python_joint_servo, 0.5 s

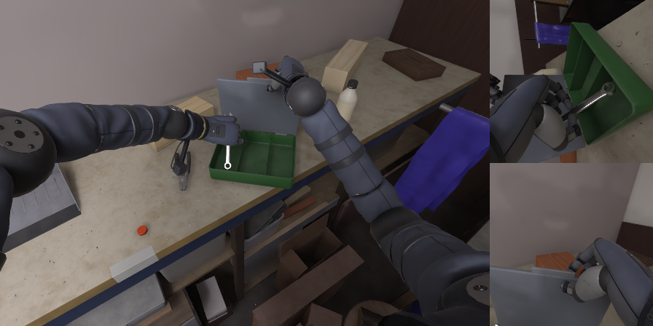R joints 35 30 -16 106 -2 -67 67, 687 -311 1082, 70 12 -71, 62 -61 50, 2, tips 16 32 124, 17 55 125, 6 44 68, -10 41 61, -21 40 55. L joints 98 -12 -143 50 -147 -25 -151, 665 -178 936, 63 -31 -71, 44 90 0, 2, tips 18 -34 107, 19 -57 108, 6 -45 63, -10 -43 57, -22 -42 52. Torso joints 699. Camera 126 -28 1417, 65 -24 -72, -35 -94 0
right.servo_j([0.609, 0.528, -0.272, 1.851, -0.026, -1.173, 1.174])
right.gripper.move(0.002)
right.move_thumb(0.016, 0.032, 0.124)
right.move_index(0.017, 0.055, 0.125)
right.move_middle(0.006, 0.044, 0.068)
right.move_ring(-0.010, 0.041, 0.061)
right.move_little(-0.021, 0.040, 0.055)
left.servo_j([1.718, -0.201, -2.495, 0.872, -2.565, -0.442, -2.636])
left.gripper.move(0.002)
left.move_thumb(0.018, -0.034, 0.107)
left.move_index(0.019, -0.057, 0.108)
left.move_middle(0.006, -0.045, 0.063)
left.move_ring(-0.010, -0.043, 0.057)
left.move_little(-0.022, -0.042, 0.052)
torso.move(0.699)

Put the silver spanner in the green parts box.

right.servo_j([0.609, 0.528, -0.272, 1.850, -0.028, -1.172, 1.174])
right.gripper.move(0.000)
right.move_thumb(0.016, 0.035, 0.124)
right.move_index(0.017, 0.051, 0.124)
right.move_middle(0.006, 0.044, 0.069)
left.servo_j([1.607, -0.185, -2.428, 0.799, -2.706, -0.440, -2.619])
left.gripper.move(0.000)
left.move_thumb(0.018, -0.039, 0.104)
left.move_index(0.019, -0.052, 0.106)
